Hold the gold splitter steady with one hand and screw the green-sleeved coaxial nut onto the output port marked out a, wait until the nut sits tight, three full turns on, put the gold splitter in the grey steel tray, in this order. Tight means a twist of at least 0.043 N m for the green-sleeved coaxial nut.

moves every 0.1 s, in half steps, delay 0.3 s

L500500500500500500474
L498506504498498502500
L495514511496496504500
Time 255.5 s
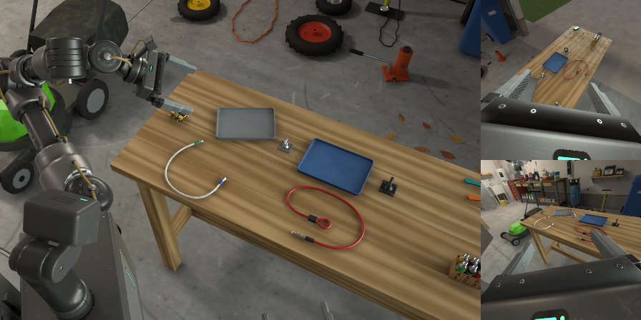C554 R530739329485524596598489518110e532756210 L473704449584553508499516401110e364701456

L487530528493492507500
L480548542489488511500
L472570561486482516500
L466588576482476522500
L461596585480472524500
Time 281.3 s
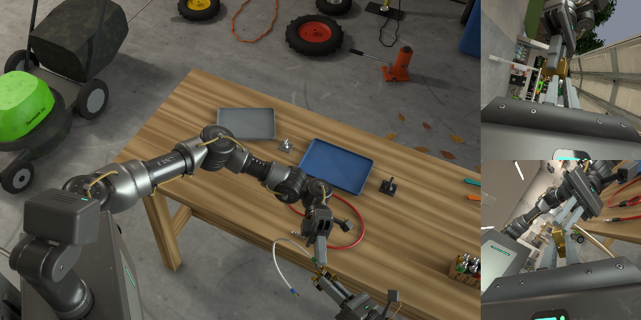C554 R551771359433499574557564552016e546750266 L551768365495492400509401508012e483749443

R496498502 L498496498577500414500e477330494
L498498498579500411500e464376502
L498498500579502411500e466414504
L498498500578502416500
L498498500574502418500e492450483
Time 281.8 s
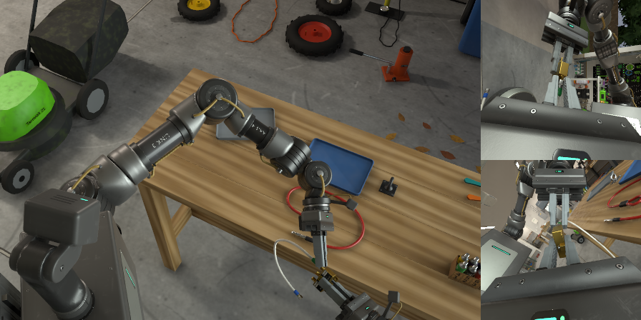C554 R552771359432499574556564553016e546750266 L551767365509548413450426454012e484705445

L500498498569502425500
L500498498558502438500
L500498498543502451500
L500498498531502465500
L498498500516502482500
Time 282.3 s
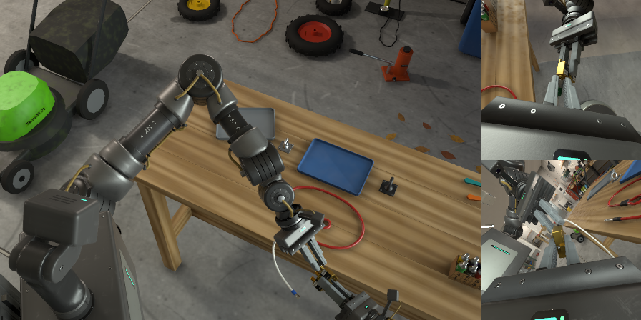C554 R551771359432500573556564552016e547749266 L550767365558569458428521434012e481687440

L496498502505502493500
hold
hold
L498500500500500500500
hold
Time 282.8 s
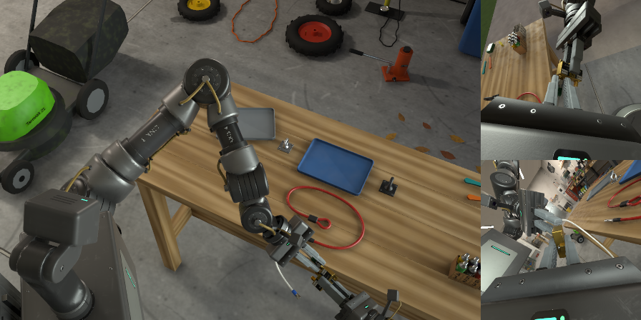C554 R551771360432499574557564552016e546750266 L550767365572563470434547441012e484686436

L498498498
L498498500
L498498500500500500515
L498498500500500500508
hold
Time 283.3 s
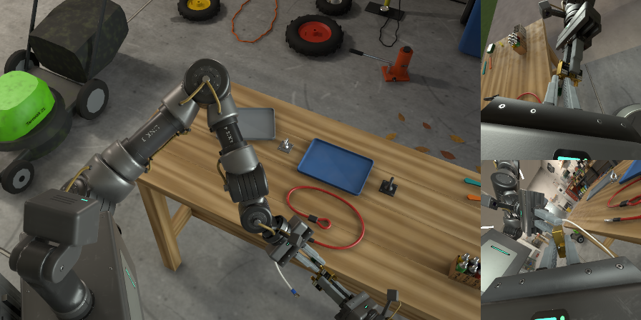C554 R551771360432500574556564552016e546750266 L550767365572562470435547441012e484686436

hold
L500500500498502502500
L500500500491502509500
L502500500482500518500
L502500500467500532500
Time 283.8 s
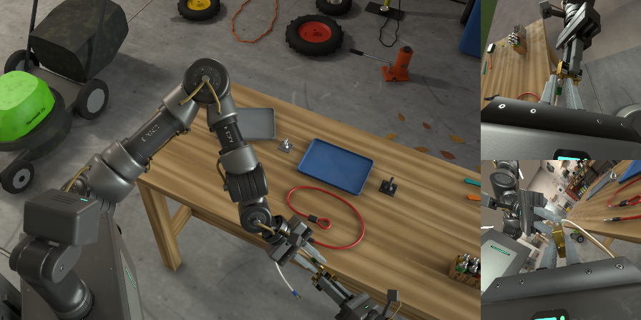C554 R551771359432500574557564552016e547750266 L550767365572562470435547441020e484686436

L500500500456500543500
L500500502443500556500
L500500502434500563500e484556542
L502500502430500566500
R500500500 L502500502429498568500
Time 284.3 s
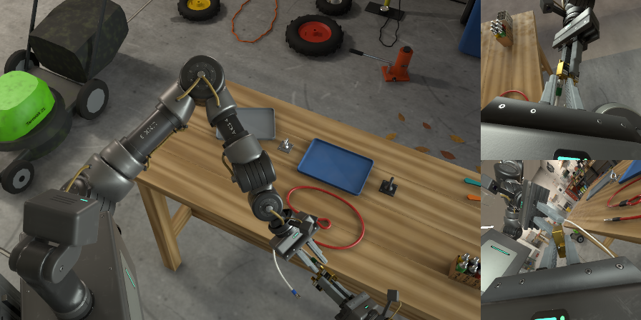C554 R551771359432500574557564552016e547750266 L550767365556569453427514433020e479692445

L502500500431496568500
L500502502431496568500
L500502500431496568500
L500502500431494570500
L500502500431492571500
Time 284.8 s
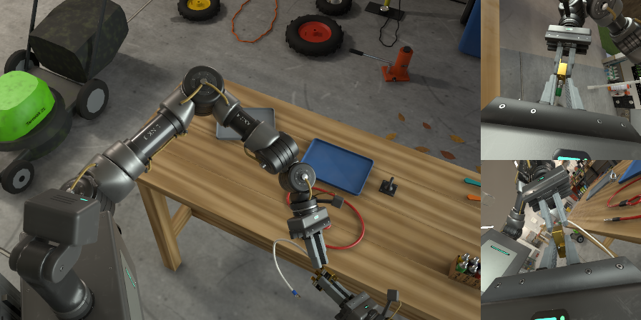C554 R551771359432500574557564552016e547750266 L550767365524554420439444444020e478708451

L498502500433492569500
L498502500440494563500
L498502500449494556500
L500500498462494542500
L500500498473496531489
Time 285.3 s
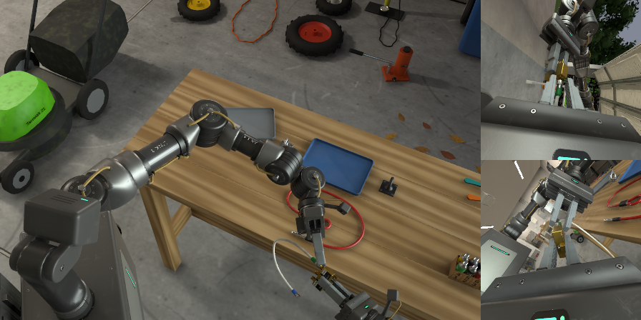C554 R551771360432500574557564552016e547750266 L551768366510505401495400494020e476746451

L500500498484498516500
hold
L500498498498500500500
L500498498502500498500
L498498496511500489497
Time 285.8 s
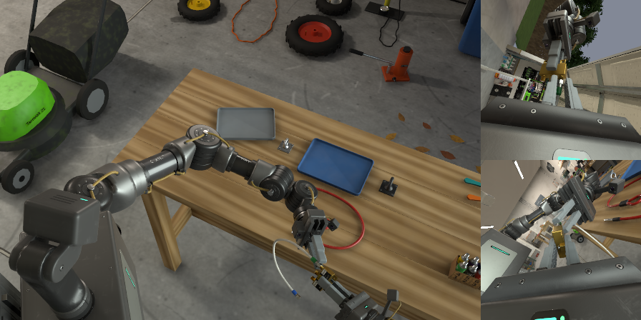C554 R551771360432500574557564552016e547750266 L550768366514484402523405519012e473759449

L498498498523500473497
L500496498541500453500
L500496496556502438500e522378522
L498496496569502425500
L498496496577502414500
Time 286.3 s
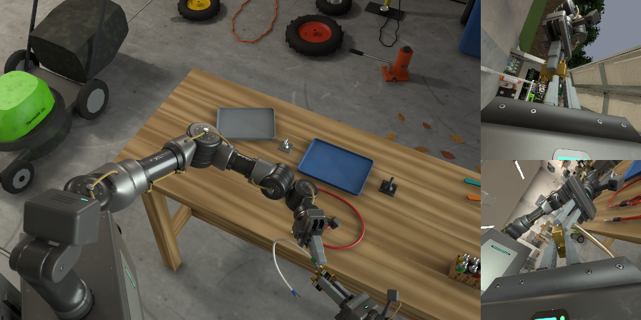C554 R551771359432499573556564552016e547750266 L551768366514489402515402513011e474755450

L496498496583500407500
L496498496583502407500
L496498496583502407500e489386495
L498498498583502409500
L498500498576502418500
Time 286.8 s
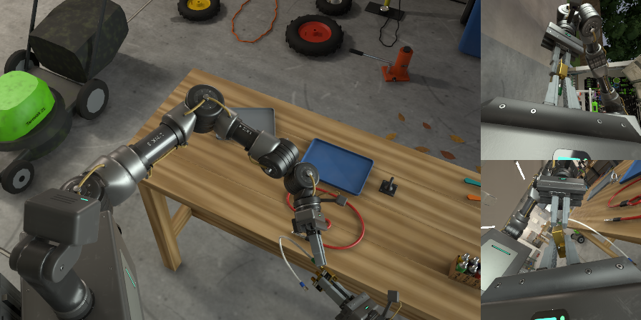C554 R551771359432499573556564553016e546750266 L551767365522536409454422458011e476722455

L498500498567502429500
L500500498551502444500e514476480
L500500498536502460509
L500500498518502478500
hold
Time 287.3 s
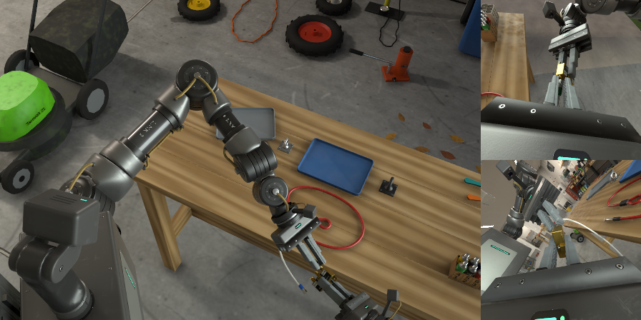C554 R551771359432500573557564552016e547749267 L550767365559558444426510433011e475702452

L500500500500500500500
L500500500498500504500
L500500500486500516500
L500500498469500533500
L502500502448500558500
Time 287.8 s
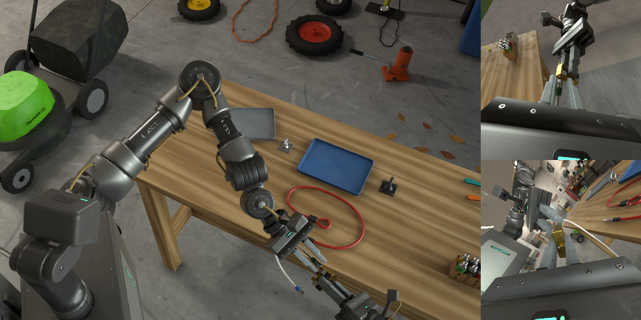C554 R551771360432500574557564552016e547750266 L550767365570554453430535437020e477701450

L502500502430500578500
L502500504419500589500e498558516
L502500502415500593500
L500500502413500595500
L498502502414500597500
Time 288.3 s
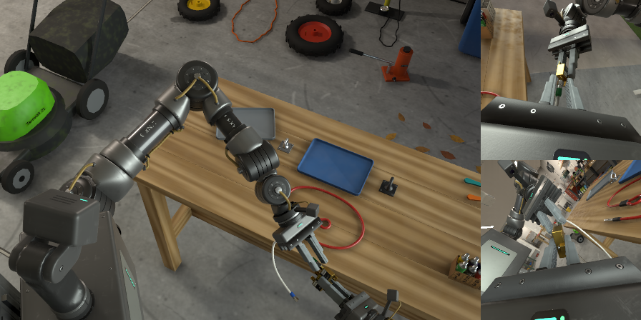C554 R551771360432500574557564552016e547750266 L550767365545556430428477435020e475708454

L498504502415500593500
L500504500421500587500
L498504500435500571500
L498502500453500551489
L500498498473500527500
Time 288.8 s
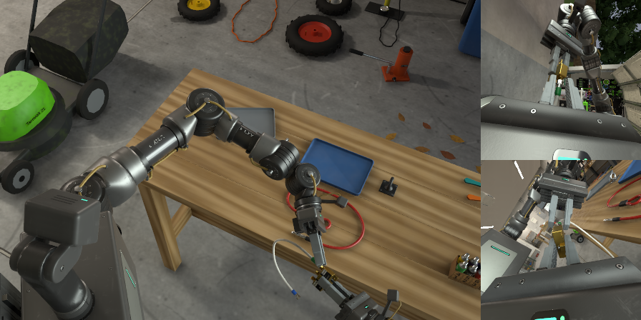C554 R551771360432500574557564552016e547750266 L551767366515521403475406476020e477732454

L500500496
hold
L500500498502498498497
L500498498511500487500
L500498498521500474500
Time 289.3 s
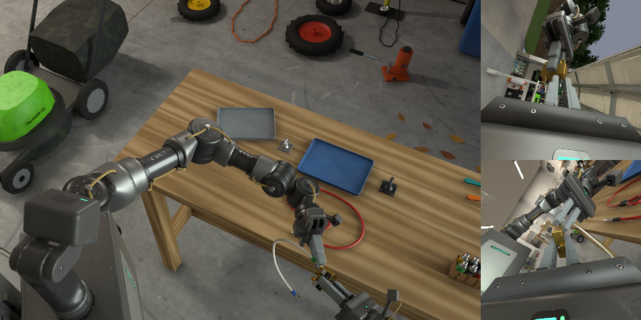C554 R551771359432500574557564552016e547750266 L551768366513491401513402511011e474753450

L500496498538500456500
L498498496552500442500
L498496496565500429500
L498496496572500420500e501358508
L498498496577502414500
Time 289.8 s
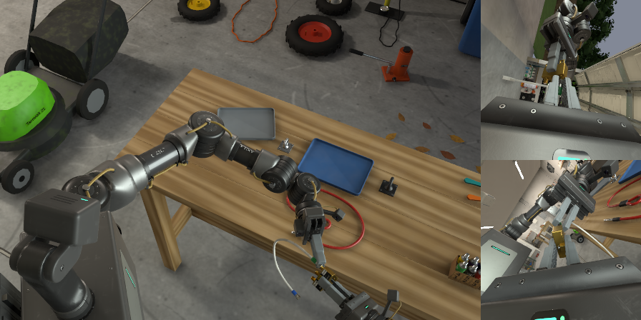C554 R551771359432499574556564552016e546750266 L551768366513507401492401492011e476739453

L498498498579502413500
L498498496579502413500
L498498498576502416500
L498500498570502422500
L500500498561502431500e510464481
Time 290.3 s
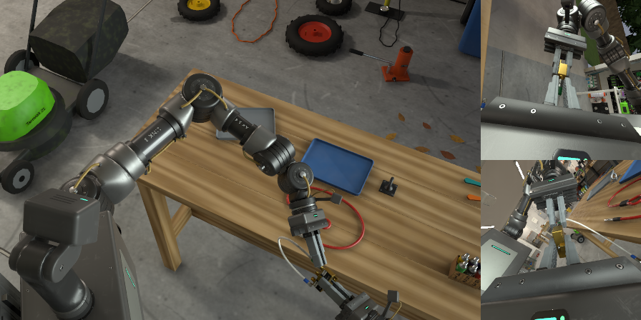C554 R551771359432499573556564553016e546750266 L550767365531547417440442445011e476713454

L500500498547502447500
L500500498533502464500
L500500498518500480500
hold
hold
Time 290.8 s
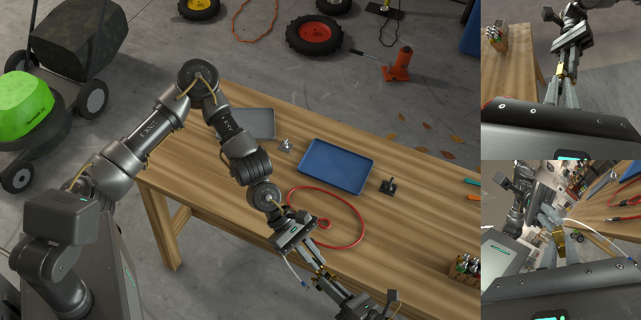C554 R551771359432500574557564552016e547750266 L550767365566556450429527435011e477700450

hold
hold
L500500498500502500509
hold
hold
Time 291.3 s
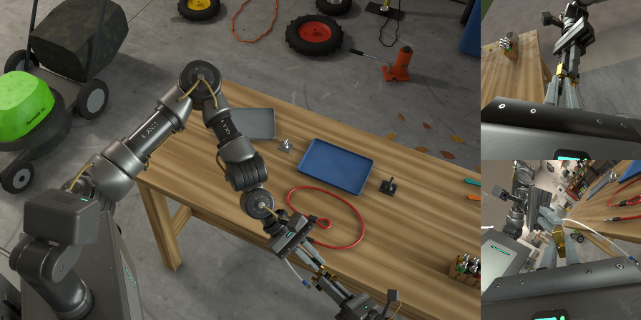C554 R551771359432500574557564552016e547750266 L550767365570554453431535437011e477700450

hold
hold
L500498500491500511500
L500498500476498525500
L502500502455498547500
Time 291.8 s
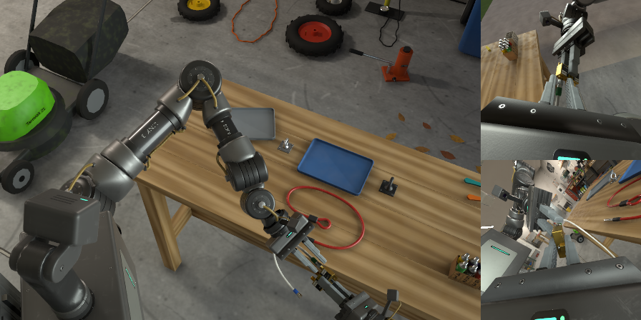C554 R551771360432500574557564552016e547750266 L550767365569554453430535438020e477701450

L502502502435500569500e488530519
L502500504422500584500
L502500504417502593500
L502502502413502595500
L500502502413502595500
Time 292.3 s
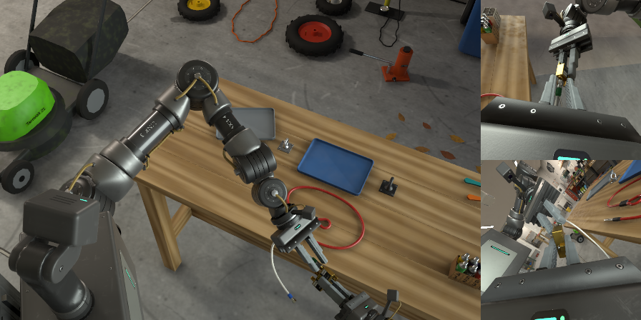C554 R551771359432500574557564552016e547750266 L550767365553557437426495433020e475703453

L498502502415500593500
L498502500417500591500
L498504500428500580500
L500504500444500560489
L500500498466500536500
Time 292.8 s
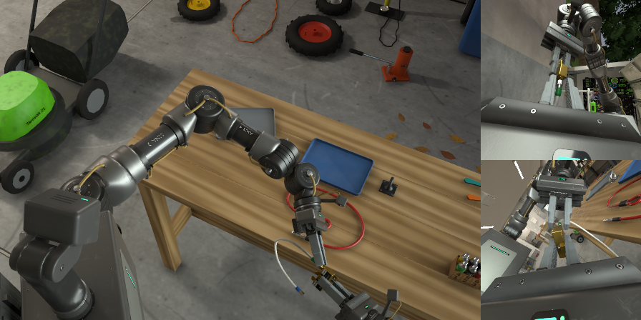C554 R551771360432500574557564552016e546750266 L551767366517525405468410471020e477729454

L498500496484500516500
hold
hold
L500498498507500491497
L500498498516500480497
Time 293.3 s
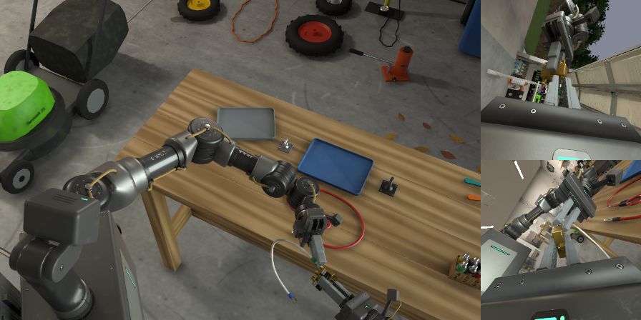C554 R551771360432500574557564552016e547750266 L551768366513490401513402511011e474754450

L500498498533500464500
L500498498547500449500
L498496496561500433500e510370519
L498496496570500422500
L498496498576502416500
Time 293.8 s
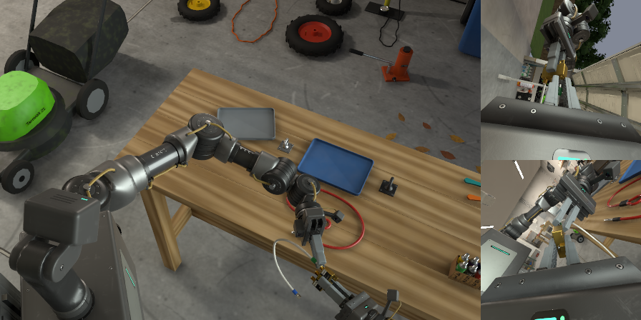C554 R551771359432500574556564552016e546750266 L551768366513499401501400501011e475747451

L498498498577502414500e494372499
L498498498577502414500
L498498498577500414500
L498500498574500420500
L498500498567502427500e508456479
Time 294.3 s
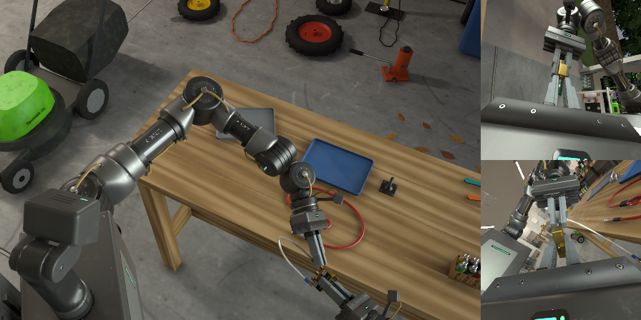C554 R551771359432499574556564552016e546749266 L550767365531548418439444444011e475710454

L500500498552502442500
L500500498538502458509
L502500498524500475500
L500500500511500489500
hold
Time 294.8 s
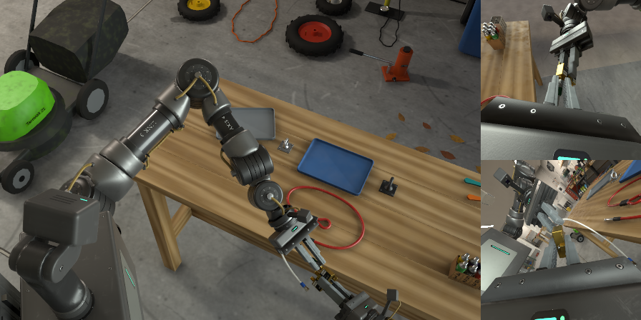C554 R551771359432500573557564552016e547749266 L550767365563556447428520434011e476700451

L500500500
L500500500489502511500
L500500500476502525500
L502500500457500549500e487506513
L502500500437500569500
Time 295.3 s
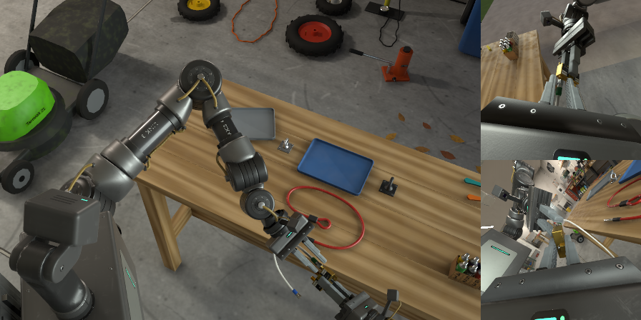C554 R551771360432500574557564552016e547750266 L550767365569554453430534437020e477700450

L502500502422500584500
L502500504415500593500e504578516
L500500504415500595500
L500502502415502595500
L498504500413502595500
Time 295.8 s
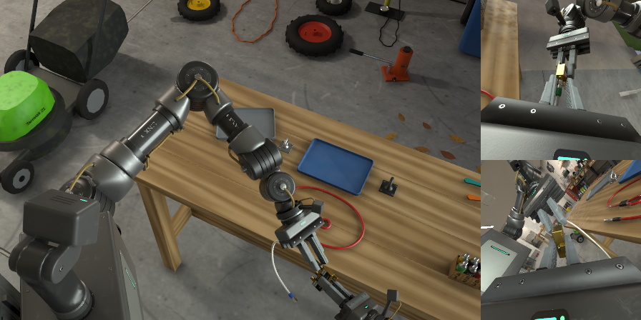C554 R551771359432500574557564552016e547750266 L550767365545555430428475435020e475706453

L500504500417500591500
L498504502428500578500
L498502500444500558489
L498500498466500536500
L500498496484500516500
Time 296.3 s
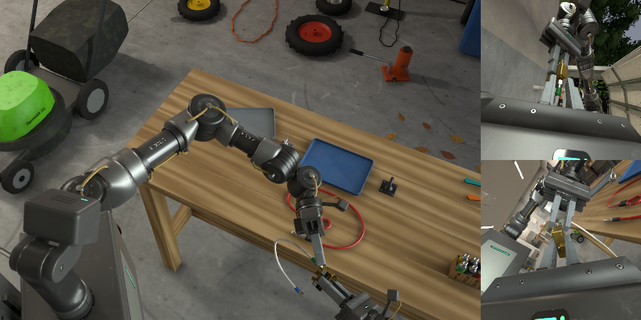C554 R551771360432500574557564552016e546750266 L551768365513514402484403484020e477736453

L500498498494500505497
L500500498
L500500498507498491497
L500498498518500480500
L500498498533500464500
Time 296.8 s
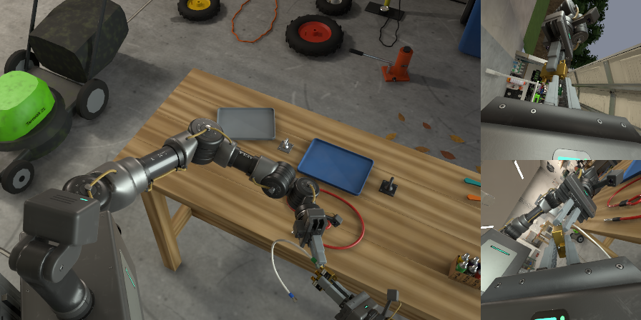C554 R551771359432500574557564552016e547750266 L551768366513490401513402512011e475753450

L500498498547500449500
L498498496559500434500
L498496496570500420500e503356514
L496498496576500416500
L498496496577500414500
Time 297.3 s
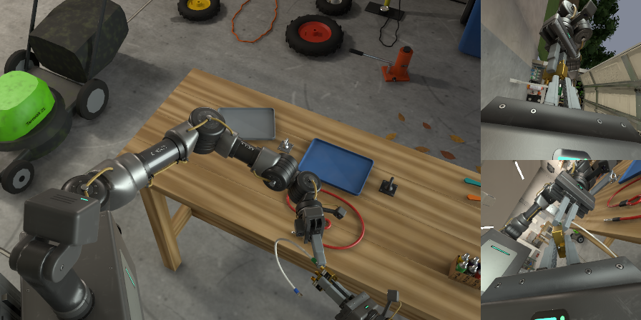C554 R551771359432499574556564552016e546750266 L551768366514512402486402486011e477735453

L498498498579502413500
L498500498579502413500
L498500498574502418500e500430482
L498500498565500429500
L500500498552500442500
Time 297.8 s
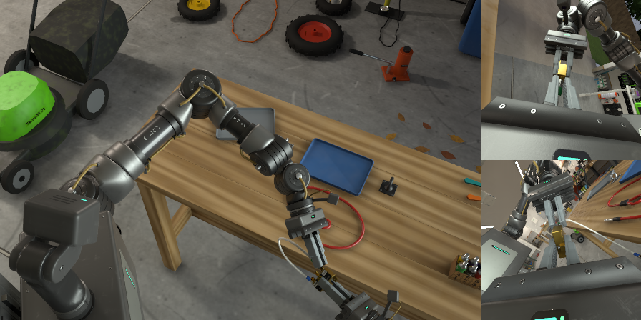C554 R551771359432500573556564552016e547749266 L550767365539553425432462438011e475705453

L500500498540500458500
L502500500525502473500
hold
hold
L500500498
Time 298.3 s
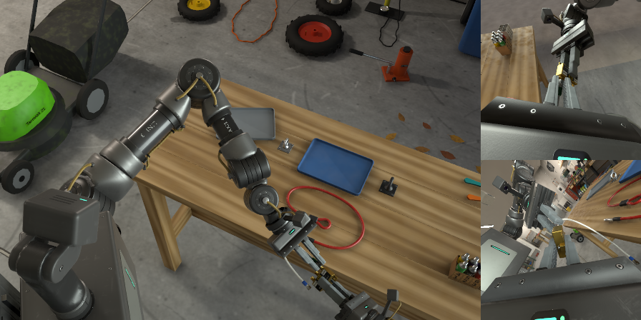C554 R551771359432500573557564552016e547749266 L550767365567555450429528435011e477699450

hold
hold
hold
L500500498
hold
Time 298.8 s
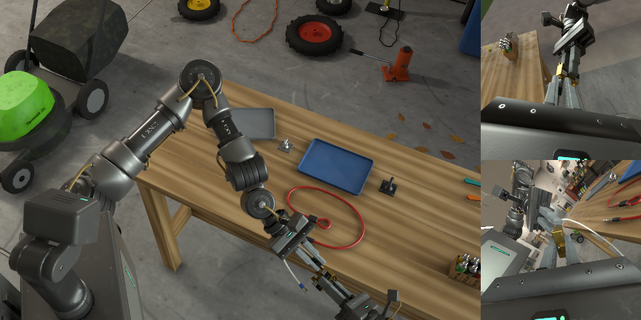C554 R551771359433500574557564552016e546750266 L550767365570554453430535437011e477699449

hold
L500500498500500500509
hold
hold
hold
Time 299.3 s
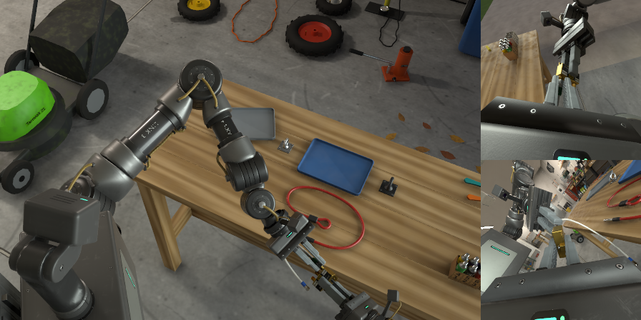C554 R551771359433500574557564552016e546750266 L550767365570554453430534437011e477699449

hold
L500500500489500511500
L500500500475500527500
L502500500455502551500e487508513
L502500502435502571500
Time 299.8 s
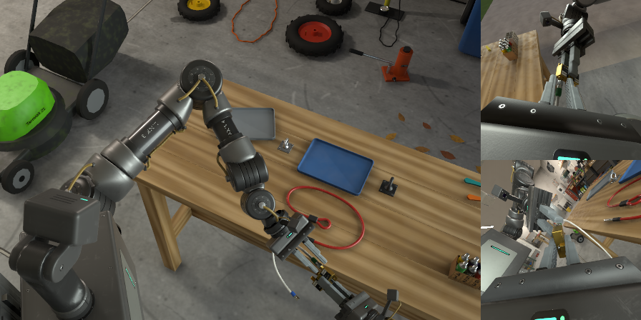C554 R551771360432500574557564552016e546750266 L550767365569554452430534437020e477700449

L502500502423500586500
L500500504415500595500e504580516
L500500502413500595500
L500502502413502595500
L500502502415502593500
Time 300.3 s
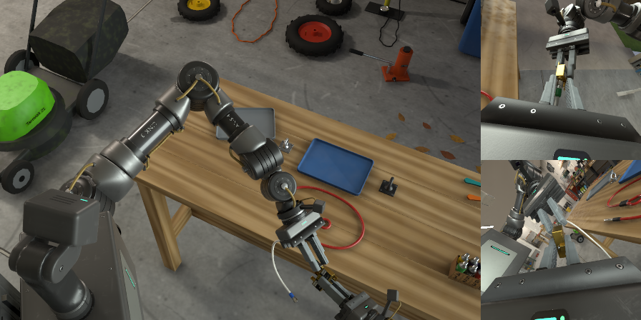C554 R551771359432500574557564552016e547750266 L551767365539553425431462438020e476710453

L500504502419500591500
L498504500431500575500
L498504498446500558489
L500500498467500534500
hold
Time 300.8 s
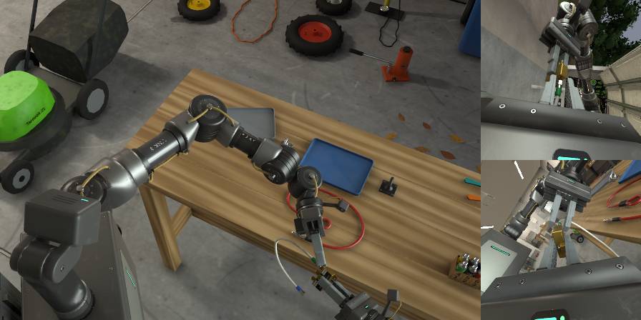C554 R551771360432500574557564552016e547750266 L551768366512507401493401492020e477744452

hold
hold
L500500498507500491500
L500498498518500480497
L498498498532500462500
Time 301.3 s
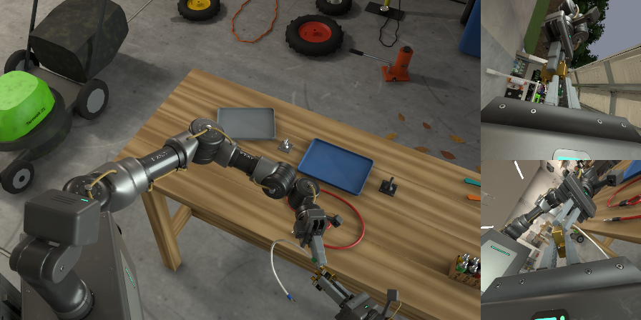C554 R551771360432500574557564552016e547750266 L551768365512490401513401511011e475753450

L498498498547500447500
L498498498561500431500
L498496496572500420500e503354512
L498498496576500414500
L498498498577500414500
